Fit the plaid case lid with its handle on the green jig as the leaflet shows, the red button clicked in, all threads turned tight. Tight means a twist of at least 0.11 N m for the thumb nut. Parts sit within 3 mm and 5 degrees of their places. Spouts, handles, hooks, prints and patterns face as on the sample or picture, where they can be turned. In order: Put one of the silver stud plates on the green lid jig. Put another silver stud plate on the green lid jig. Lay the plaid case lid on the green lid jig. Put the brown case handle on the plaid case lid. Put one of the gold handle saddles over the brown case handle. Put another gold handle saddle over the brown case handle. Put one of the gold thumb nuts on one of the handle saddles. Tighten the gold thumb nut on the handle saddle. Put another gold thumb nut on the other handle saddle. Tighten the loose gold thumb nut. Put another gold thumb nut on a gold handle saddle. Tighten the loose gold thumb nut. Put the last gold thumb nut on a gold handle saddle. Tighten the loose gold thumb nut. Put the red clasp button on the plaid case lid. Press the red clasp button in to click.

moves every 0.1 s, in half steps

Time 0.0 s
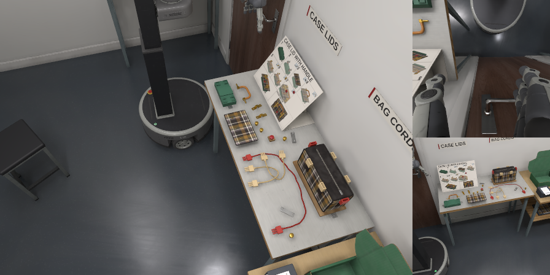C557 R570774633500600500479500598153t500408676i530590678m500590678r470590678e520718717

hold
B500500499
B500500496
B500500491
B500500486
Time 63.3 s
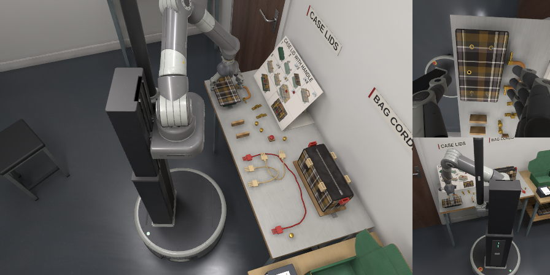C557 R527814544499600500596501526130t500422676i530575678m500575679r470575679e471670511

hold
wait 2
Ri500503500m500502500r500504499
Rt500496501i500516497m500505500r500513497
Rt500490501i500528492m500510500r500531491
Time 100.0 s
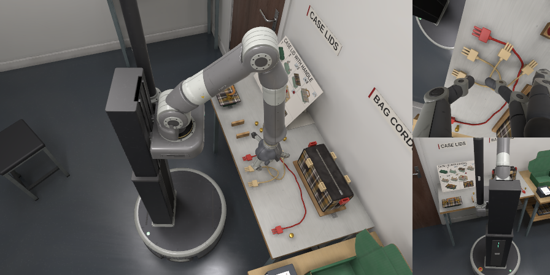C557 R565814420500600498582501557022t500473675i530617663m500518676r470618663e538650423

R532504397500462500500i500505496m500506502r500503497
R532506397500462500500t500501500i500505496r500505496e501518420
R530508397500462500500i500504496r500503497e499522422
R530506397500462500500i500503497r500506494e492522418
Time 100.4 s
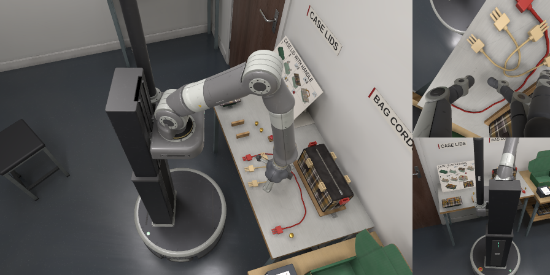C557 R573815394500600499558501581028t500473676i530622659m500524678r470620662e538654404

R530506397500460500500i500503497e490526418
R532506397500460500500i500504496e489530422
R532508397500462500500e487534422
R532508397502462500500e485536426
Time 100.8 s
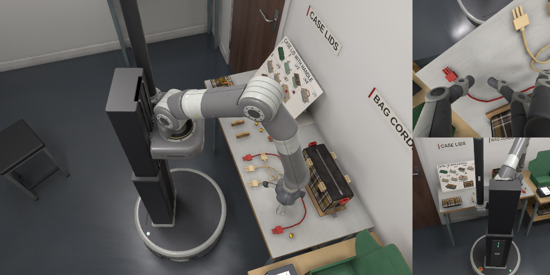C557 R580817371500600499531501595028t500473676i530622660m500524678r470619662e535660385

R530508397502462500500i500503497e485540430
R530508399500462500500e483542432
R528508409500464498500e485540442
R521506432500472498500e489532458
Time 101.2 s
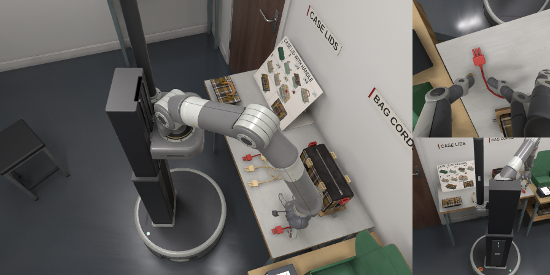C557 R586818349499600500502500600028t500473676i530621660m500524678r470619662e532670370

R513504456498482498500i500503497
R508500482
R502498496
R500500500500500500500i500503497
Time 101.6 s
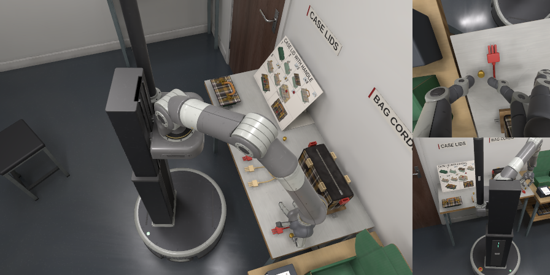C557 R588819343500600500494500600028t500473676i530620661m500524678r470619662e531673367

hold
Ri500503497
R500506500i500503497
R500522502i500503497
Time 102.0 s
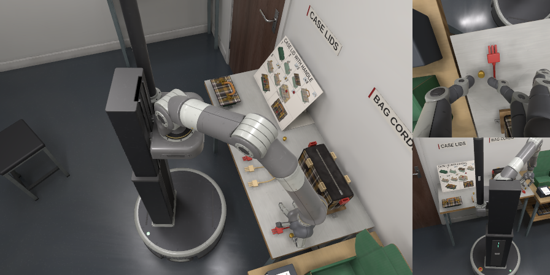C557 R588819343500600500493500600028t500473676i530618663m500524678r470619662e531673367

R500536502i500503497
R500538500
R500528500i500505496
R500514502i500506495
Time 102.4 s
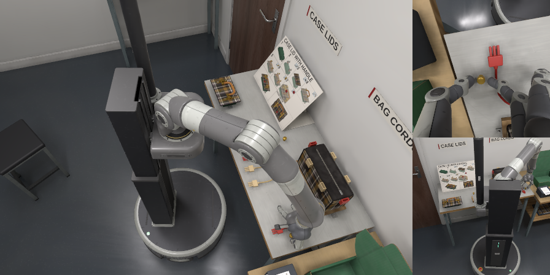C557 R588827343500600500494500600028t500473676i530616664m500524678r470619662e534679366

Ri500505496
Ri500505496
Ri500505496
Rt500505500i500505496m500495500
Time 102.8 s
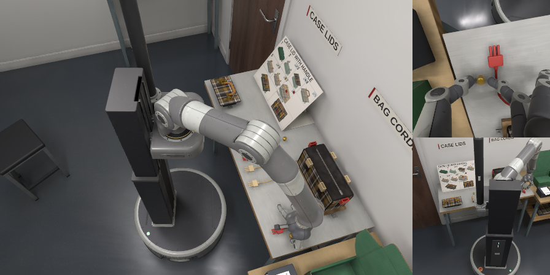C557 R588827343500600500494500600028t500473676i530622660m500524678r470619662e534679366

hold
Rt500505500m500495500
Rt500505500m500495500
Rt500505500m500495500
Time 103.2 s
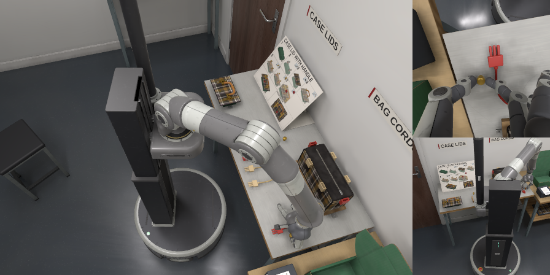C557 R588827343500600500494500600017t500478676i530623659m500519678r470619662e534679366

Rt500502500m500494500
Rt500503499i500501499m500495498r500505495
Rt500507497i500498502m500490495r500502498
Rt500510496i500494505m500485493r500498502
